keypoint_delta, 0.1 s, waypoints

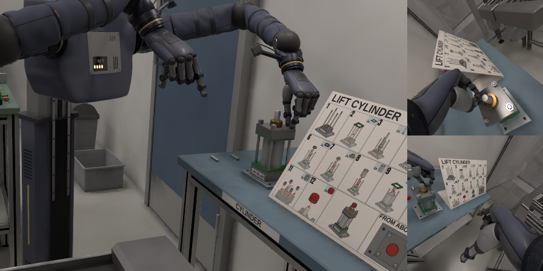R -32 173 1030, 15 97 21, 81 0 -59, 72, tips 15 -12 123, 15 106 124, 6 44 74, -10 40 66, -21 39 60. L 252 260 1167, -4 100 -2, -41 0 91, 0, tips 16 -36 124, 16 -57 126, 7 -45 63, -10 -42 56, -22 -41 52. Base. Camera 427, 2 26 97, 100 -9 0

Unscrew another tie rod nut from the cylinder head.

R501500500503500498496500503t500500500i501500500m500500501r500500500l500500501 L507501511483498477497498487t501487496i503517494m500500500r500500500l500499499 B500500500
